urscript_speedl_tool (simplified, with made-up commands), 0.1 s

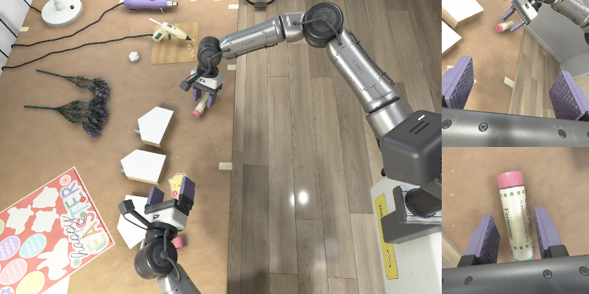R -126 882 584, -21 90 -37, -87 0 49, 45. L -177 728 222, 9 26 96, 85 -52 6, 94. Camera 1676, -7 91 41, 100 8 0

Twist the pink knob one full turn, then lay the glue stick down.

right: speedl(in_tool([0.062, -0.001, -0.115, 0.01, 0.17, 0.01]), a=5)
right: rq_move(24)
left: speedl(in_tool([0.000, 0.000, 0.000, 0.00, 0.00, 0.00]), a=5)
left: rq_move(0)
